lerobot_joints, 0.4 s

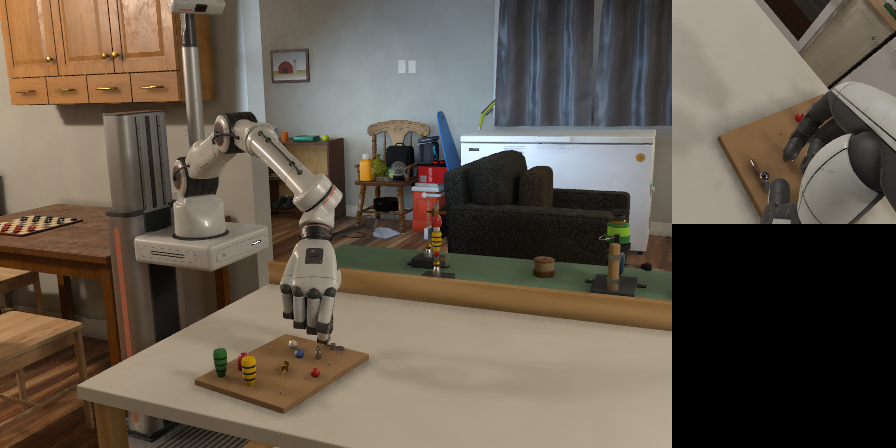R joints 30 60 52 -45 49 42, 759 -470 37, -1 0 -100, 41 -91 -1, 13, tips 25 42 155, 24 91 156, 9 62 105, -14 57 94, -31 56 84. Torso joints 522. Base. Camera 1396 -1550 535, -48 85 -21, 88 48 -3
{"j1.pos": 29.7, "j2.pos": 59.9, "j3.pos": 51.7, "j4.pos": -45.0, "j5.pos": 49.4, "j6.pos": 42.0, "grip.pos": 10, "thumb_x.pos": 24.5, "thumb_y.pos": 42.1, "thumb_z.pos": 154.5, "index_x.pos": 24.5, "index_y.pos": 91.4, "index_z.pos": 156.0, "middle_x.pos": 9.0, "middle_y.pos": 61.5, "middle_z.pos": 104.9, "ring_x.pos": -13.8, "ring_y.pos": 57.4, "ring_z.pos": 93.8, "little_x.pos": -30.8, "little_y.pos": 55.9, "little_z.pos": 84.2, "t1.pos": 521.6, "forward.pos": 0.0, "left.pos": 0.0, "turn_left.pos": 0.0}

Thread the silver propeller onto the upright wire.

{"j1.pos": 29.4, "j2.pos": 59.7, "j3.pos": 52.2, "j4.pos": -45.6, "j5.pos": 49.0, "j6.pos": 43.1, "grip.pos": 10, "thumb_x.pos": 24.6, "thumb_y.pos": 42.1, "thumb_z.pos": 154.5, "index_x.pos": 24.6, "index_y.pos": 91.6, "index_z.pos": 156.0, "middle_x.pos": 8.9, "middle_y.pos": 61.6, "middle_z.pos": 104.6, "ring_x.pos": -13.8, "ring_y.pos": 57.4, "ring_z.pos": 94.0, "little_x.pos": -30.5, "little_y.pos": 55.9, "little_z.pos": 84.2, "t1.pos": 521.6, "forward.pos": 0.0, "left.pos": -0.1, "turn_left.pos": 0.0}
